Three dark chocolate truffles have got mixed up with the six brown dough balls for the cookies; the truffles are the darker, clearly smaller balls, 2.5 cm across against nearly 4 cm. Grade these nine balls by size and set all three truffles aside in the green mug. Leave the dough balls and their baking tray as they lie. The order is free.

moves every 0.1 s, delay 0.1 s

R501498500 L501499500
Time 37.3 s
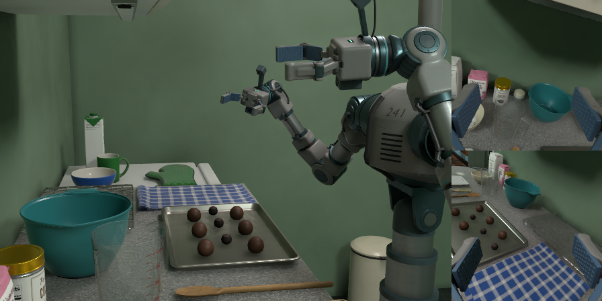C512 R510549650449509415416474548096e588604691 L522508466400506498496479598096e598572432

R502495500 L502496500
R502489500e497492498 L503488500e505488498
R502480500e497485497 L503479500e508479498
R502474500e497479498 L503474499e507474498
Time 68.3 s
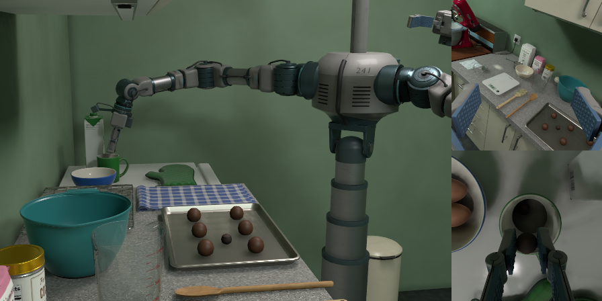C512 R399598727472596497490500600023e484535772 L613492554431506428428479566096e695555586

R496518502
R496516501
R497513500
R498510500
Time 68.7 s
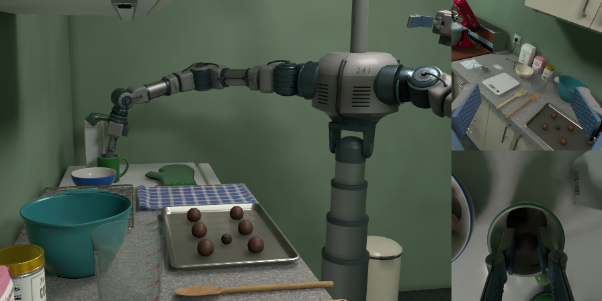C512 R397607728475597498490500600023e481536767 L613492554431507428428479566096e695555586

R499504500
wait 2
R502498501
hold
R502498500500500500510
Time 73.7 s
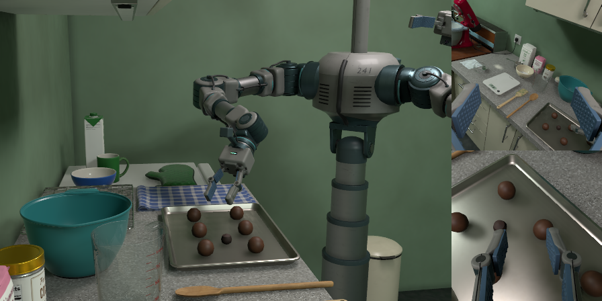C512 R503590556465562430410499544044e490541668 L613492553431507428428479566096e695554586

R511511483
R505507492
R500503499
hold
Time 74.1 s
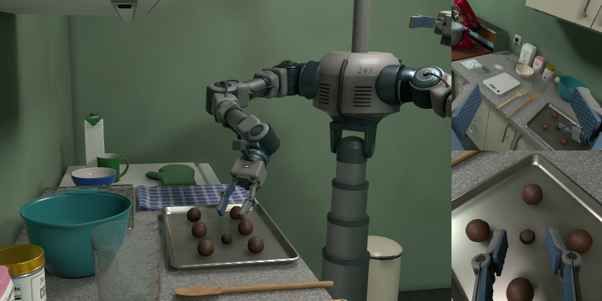C512 R510595547466562429410499543044e499545660 L614492553431507428428479566096e695554586

hold
hold
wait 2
R498499503
hold
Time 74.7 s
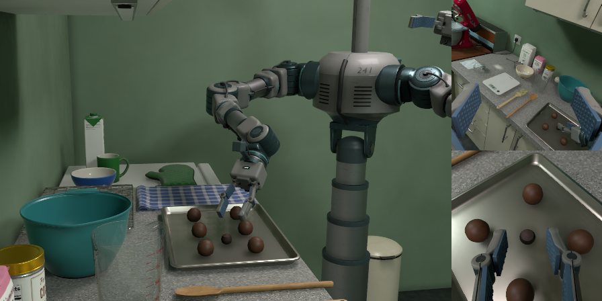C512 R510596547466561429410500543044e498545660 L613492553431506428428479566096e695554586

hold
hold
R498506497
R497515493
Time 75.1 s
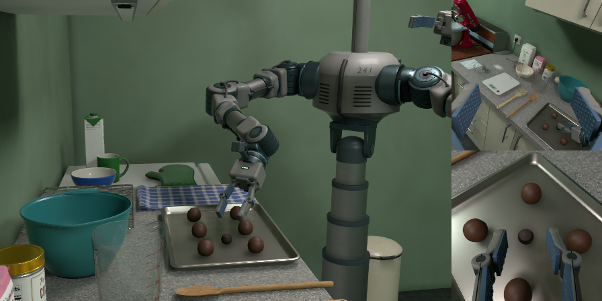C512 R509596547466561429410500543044e498545661 L613492553431506428428479566096e695554586

R496519492
R496518493
R496515495
R498511497
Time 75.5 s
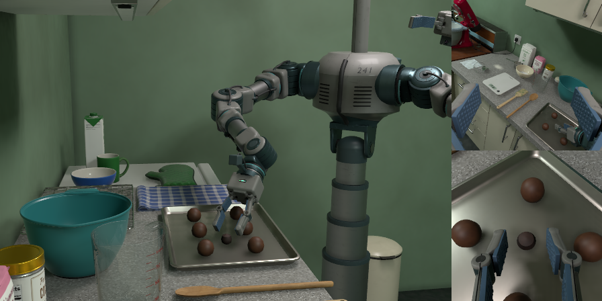C512 R507604543466562429410500543044e503550658 L613492553431507428428479566096e695554586

R498505499
hold
hold
hold
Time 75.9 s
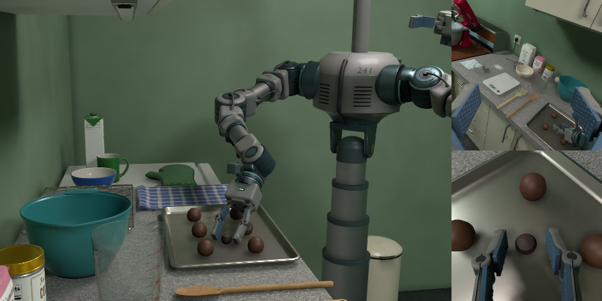C512 R507607541466561429410500543044e505552657 L613492553431506428428479566096e695554586

R500498502500499500476
hold
hold
hold
R500497502
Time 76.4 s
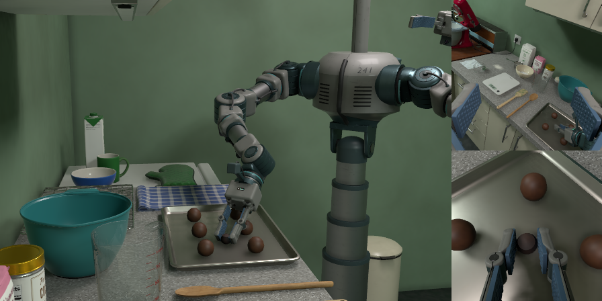C512 R507607541467562429409500542023e505552657 L613492553431506428428479566096e695554586

R500489502
R499478503500501500496
R495466510e488480506
R489460520500501499500e478475513
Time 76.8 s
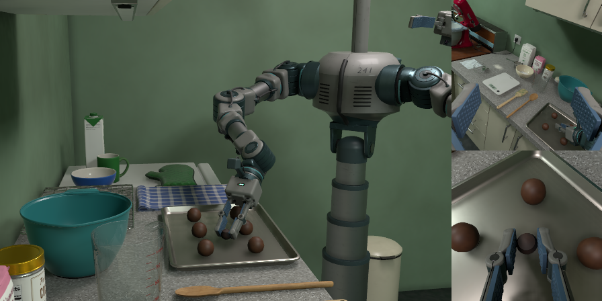C512 R507603542466562429409499542023e503550657 L613492553431506428428479566096e695554586

R482465533500502499500
R477475542500504500500
R474483546500506500500
R473489548500507499500
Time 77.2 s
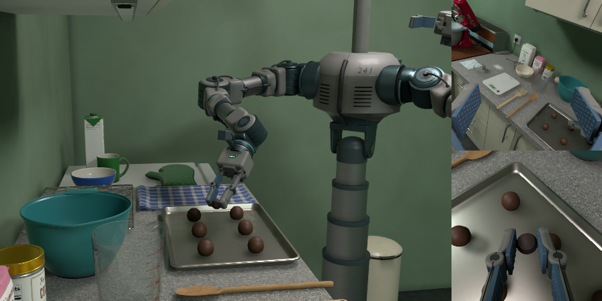C512 R500589554464561430411500546023e490541668 L614492553431506428428479567096e695554586

R473492548500508500500e477493535
R472494549501509500500e480493534
R473497549501510500500e483498534
R473499549501510500500e485498534
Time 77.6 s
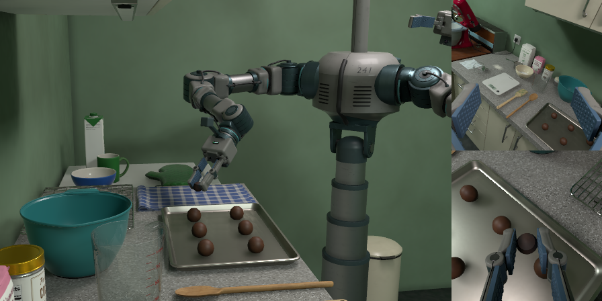C512 R487585575456561434417500555023e479538685 L613492554431506428428479567096e695554586

R472499549501511500500
R472500550501511500500
R472499550500510500500
R472499550500510500500e492498539
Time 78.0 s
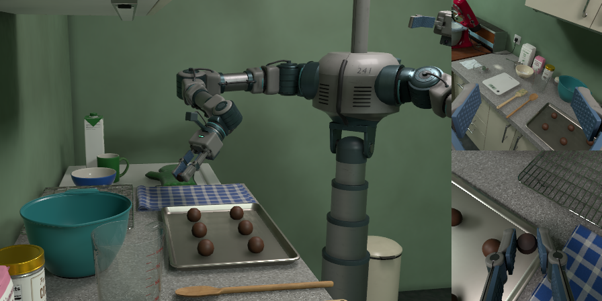C512 R475585595447562442426500567023e472538701 L613492553431506428428479566096e695554586

R473500550500511500500e494496538
R473500550500511500500
R472500550501511500500
R472500550501510500500
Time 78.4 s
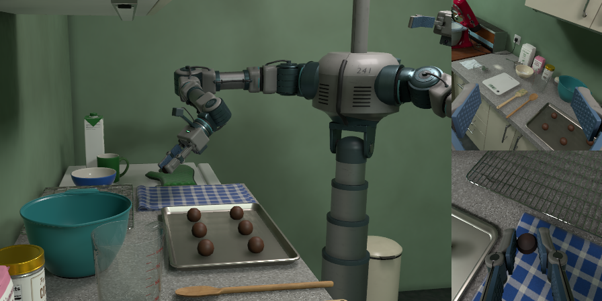C512 R463585616439561450437500578023e470537719 L613492554431506428428479567096e695554586

R472499550500510500500
R473499550500511500500
R474500550501511500500e506498536
R474500550501510500500e508497535
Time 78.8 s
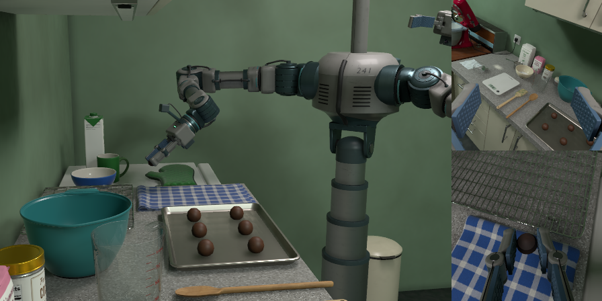C512 R450586637432562460450500586023e471537738 L613492554431506428428479567096e695554586

R474499549500510500500e509496535
R474499549500510500500
R474499549500510500500
R474499549501510500500
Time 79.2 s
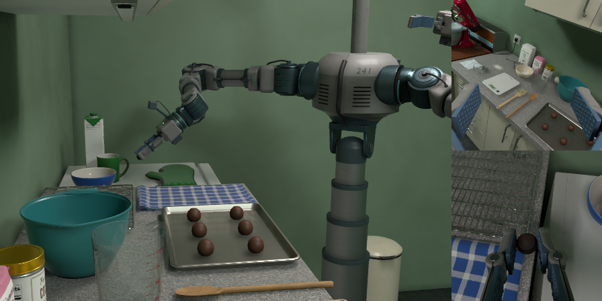C512 R438586658427562471463500593023e475536754 L613492554431506428428479566096e695555586

R474499549501510497500
R475500549501510494500
R475500549501510492500
R476499549501509492500
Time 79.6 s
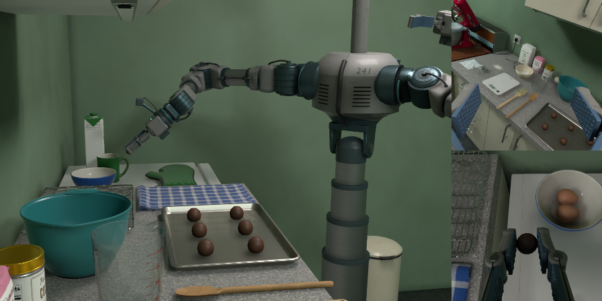C512 R426587679427566483477500597023e481536768 L613492554431506428428479566096e695554586

R476499548501507492500
R476499547501505492500
R478499545501503493500
R481499539501502495500
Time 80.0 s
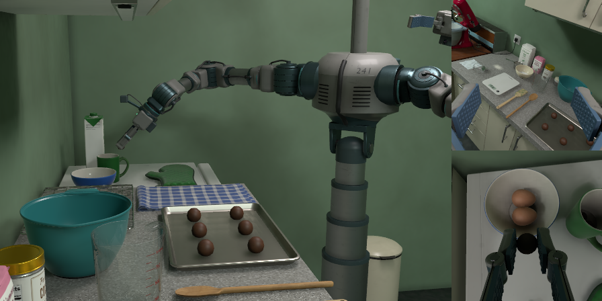C512 R414587700435575492488500599023e487535776 L613492554431506428428479566096e695554586

R485499530500501497500
R490498520500501499500
R496497510
hold
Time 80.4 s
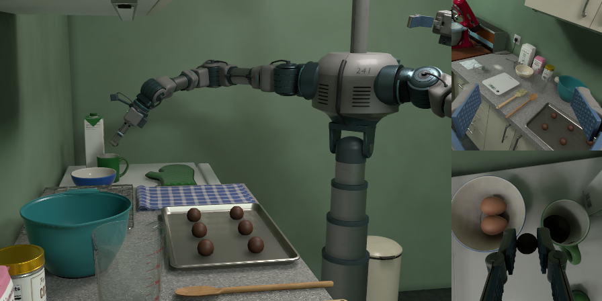C512 R406588714439579494490501600023e490535780 L613492554431506428428479566096e695554586

R502498500
hold
hold
hold
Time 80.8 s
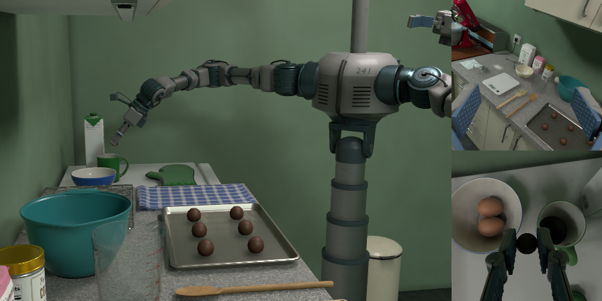C512 R406588714439579494490500600023e491534780 L613492554431507428428479566096e695554586

R502498500
R503497499
R503497499
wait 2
R498501506500500497500
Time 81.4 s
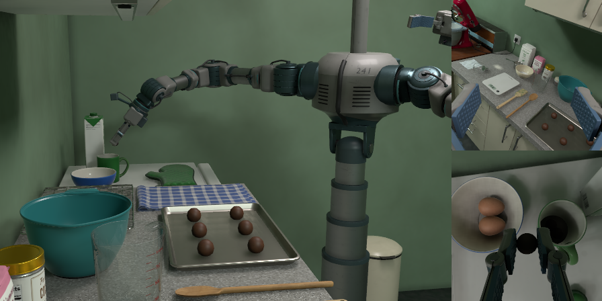C512 R406588714439579494490500600023e491534780 L613492554431507428428479566096e695554586

R495504513500500495500
R494506518501500491500
R494508520501500486500
R493510518501500484500
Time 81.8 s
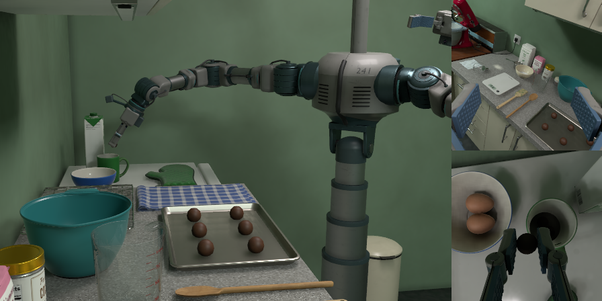C512 R403591720448585495490500600023e490534780 L613492554431506428428479566096e695554586

R493511516501500485500
R494512513501500486500
R495512511501500488500
R495515507501500493500
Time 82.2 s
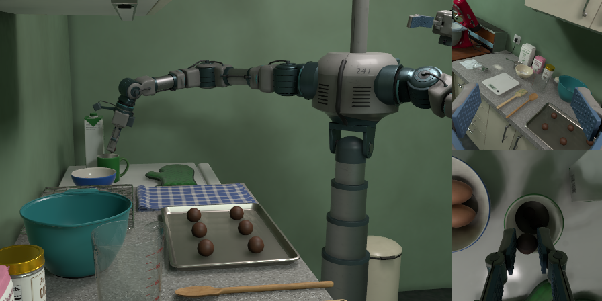C512 R400597726469595497490500600023e485535773 L613492554431507428428479566096e695554586

R495518504501500497500
R496518502
R496515500500500500500
R497513500
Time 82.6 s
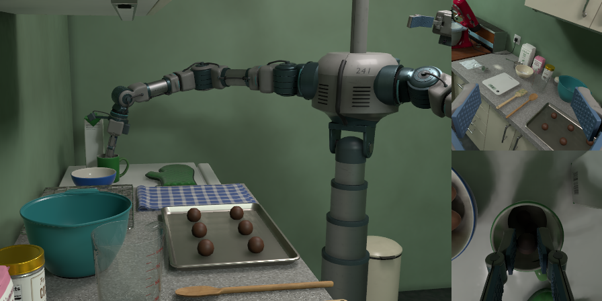C512 R397606727474597498490500599023e481536767 L613492554431507428428479566096e695555586

R498511500
R500505501
hold
hold
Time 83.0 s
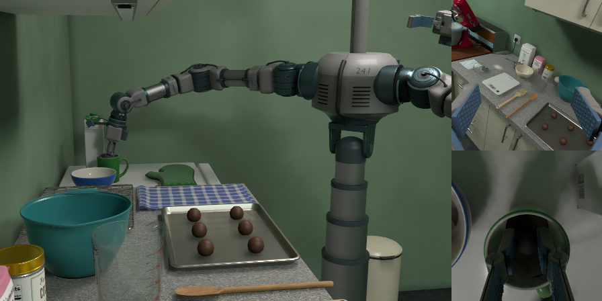C512 R396610727475597497490500599023e480537765 L613492554431507428428479566096e695555586

hold
R501498500500500500510
R501498500500500500507
hold
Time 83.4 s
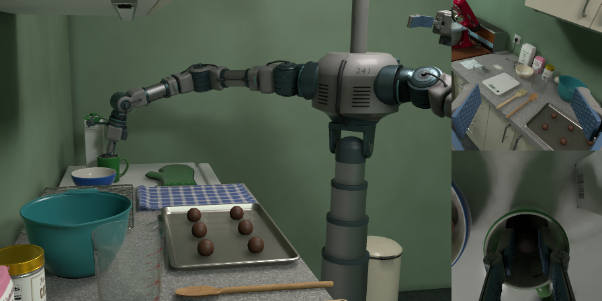C512 R396610727475597497490500599032e480537765 L613492554431507428428479566096e695555586

hold
R502497500
R503491500
R505484500
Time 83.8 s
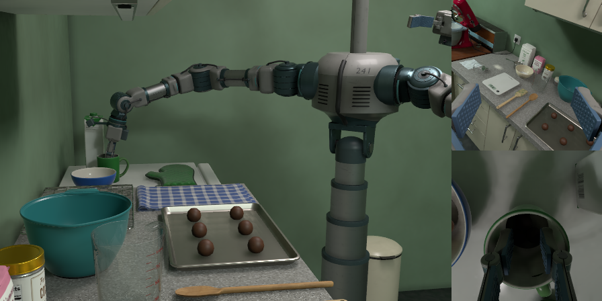C512 R396610727475597497490500599030e480537765 L613492554431507428428479566096e695555586

R508474501
R511467500500500501500
R512465500499500506500
R511466499499500512500e518500526 Le499500500
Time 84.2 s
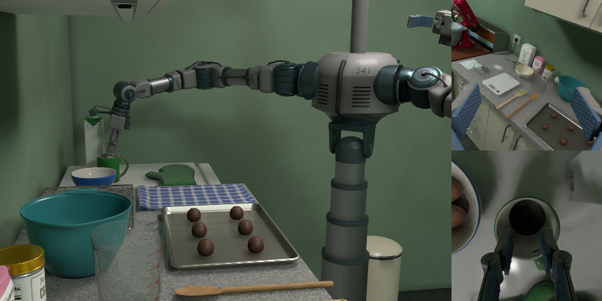C512 R399598727472596497490500599030e483535770 L613492554431506428428479566096e695555586

R511470499499501516500
R512475497498500518500
R513477497499500518500
R513477497499500518540
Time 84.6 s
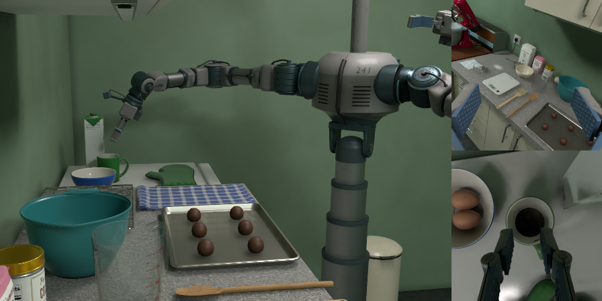C512 R404586727449586495490500600030e492535782 L613492554431506428428479566096e695555586

R513479496499500517540
R513480496499500515540
R513482496499500511537
R512485496499499506500
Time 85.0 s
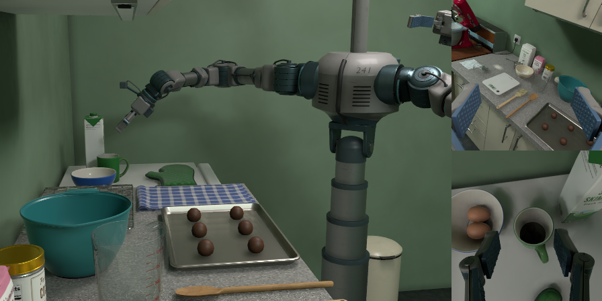C512 R409577725430571494491500600070e500536790 L613492554431506428428479566096e695555586

R507491498
R503497499500500501500
R501499500
hold
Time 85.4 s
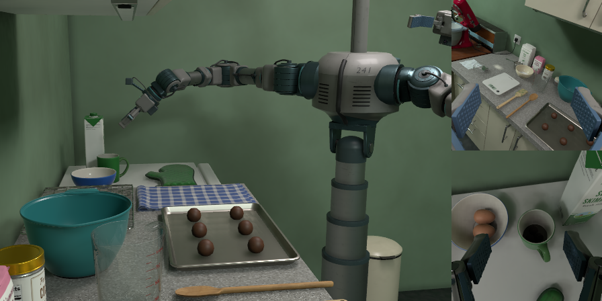C512 R411574724427568493490500600079e503536792 L613492554431506428428479566096e695554586

hold
hold
hold
hold
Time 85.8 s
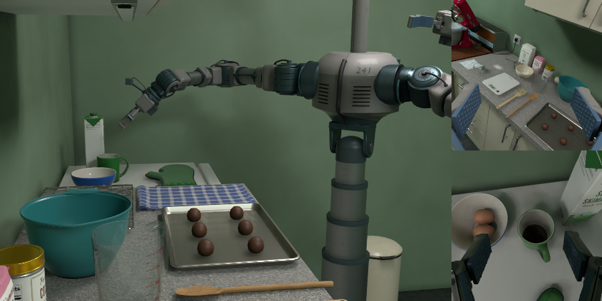C512 R411575724427568493490500600079e503536792 L613492554431506428428479566096e695554586

hold
hold
hold
hold
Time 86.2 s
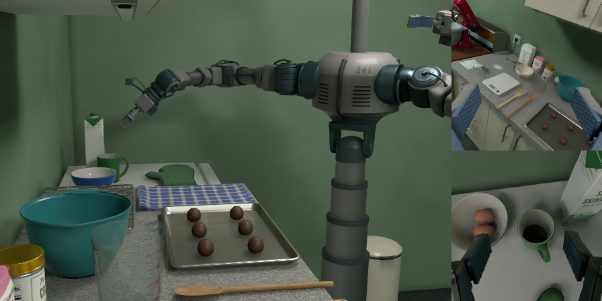C512 R411575724427568493490500600079e503536792 L613492554431507428428479566096e695554586

done
